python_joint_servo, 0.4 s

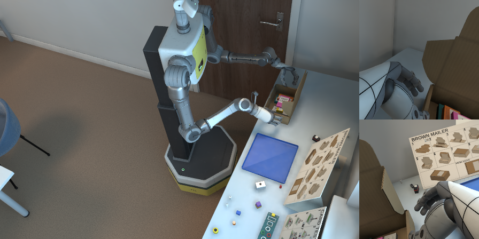R joints 1 12 -46 103 -34 -56 118, 544 -34 885, 46 58 -67, 77 -64 -2, 41, tips 14 23 134, 25 79 135, 7 80 135, -12 81 131. L joints -1 13 -7 105 25 -48 47, 590 238 867, 27 -66 -70, -91 -41 4, 39, tips 14 -23 134, 25 -79 135, 7 -78 135, -11 -79 131. Torso joints 863. Base. Camera 621 -1324 2587, -29 54 -79, 94 29 -15
right.servo_j([0.024, 0.216, -0.808, 1.793, -0.593, -0.969, 2.055])
right.gripper.move(0.041)
right.move_thumb(0.014, 0.023, 0.134)
right.move_index(0.025, 0.079, 0.135)
right.move_middle(0.007, 0.080, 0.135)
right.move_ring(-0.012, 0.081, 0.131)
left.servo_j([-0.022, 0.235, -0.119, 1.829, 0.437, -0.840, 0.828])
left.gripper.move(0.039)
left.move_thumb(0.014, -0.023, 0.134)
left.move_index(0.025, -0.079, 0.135)
left.move_middle(0.007, -0.078, 0.135)
left.move_ring(-0.011, -0.079, 0.131)
torso.move(0.863)
base.move(0.000, 0.000, 0.000)

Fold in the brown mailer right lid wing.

right.servo_j([0.079, 0.204, -0.921, 1.691, -0.707, -1.107, 2.256])
right.gripper.move(0.040)
right.move_middle(0.007, 0.079, 0.135)
right.move_ring(-0.012, 0.079, 0.131)
left.servo_j([-0.027, 0.257, -0.129, 1.923, 0.399, -0.913, 0.833])
left.gripper.move(0.041)
left.move_thumb(0.014, -0.021, 0.135)
left.move_middle(0.007, -0.079, 0.136)
